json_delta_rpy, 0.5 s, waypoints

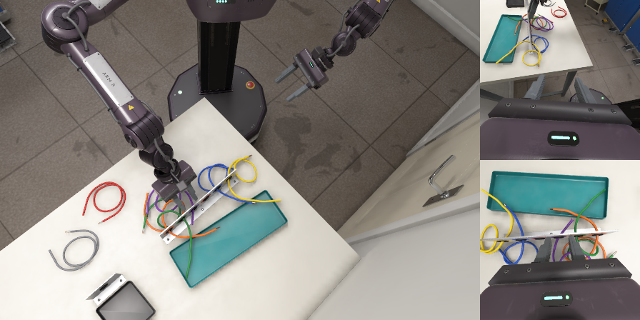R 649 -208 92, 44 29 -85, 56 -83 1, 34. L 368 124 188, 25 -75 -61, -95 -32 0, 60. Camera 894 -195 1136, -31 14 -94, 17 98 9

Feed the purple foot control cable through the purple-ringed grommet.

{"right": {"position": {"x": 8.5, "y": 1.5, "z": 15.1}, "rotation": {"roll": -0.5, "pitch": 1.1, "yaw": -0.4}, "grip": 0.34}, "left": {"position": {"x": 0.4, "y": 0.2, "z": -0.2}, "rotation": {"roll": -0.1, "pitch": 0.0, "yaw": 0.0}}}
